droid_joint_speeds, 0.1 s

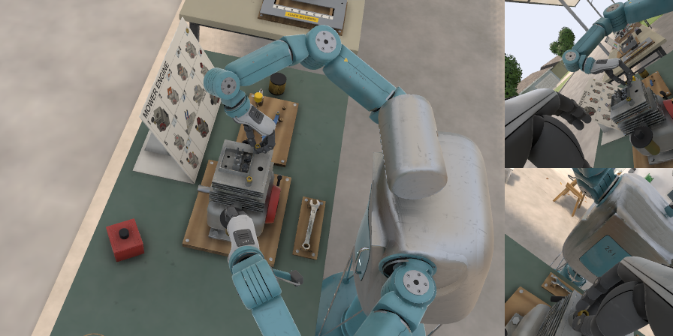R joints 133 20 -114 72 151 -107 -120, 477 -137 1021, 0 0 -100, -98 19 0, 6, tips 15 36 124, 21 56 126, 4 58 126. L joints 106 65 -53 105 123 -73 -20, 479 211 1127, 13 -32 -94, -35 87 -34, 82, tips 15 2 125, 21 -96 126, 4 -96 125. Torso joints 186. Base. Camera 459 779 2169, 1 -59 -81, -99 -14 9

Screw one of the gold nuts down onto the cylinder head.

[-0.08, 0.80, 0.48, 0.74, -0.20, 1.07, 1.90, 1.00, 0.000, 0.000, 0.000, 0.000, 0.011, 0.007, -0.001, 0.013, 0.000, 0.02, 0.00, 0.01, -0.01, 0.01, -0.02, 0.01, 0.14, 0.000, 0.000, 0.000, 0.000, 0.000, 0.000, 0.000, 0.000, 0.000, -0.009, 0.000, 0.000, 0.00]
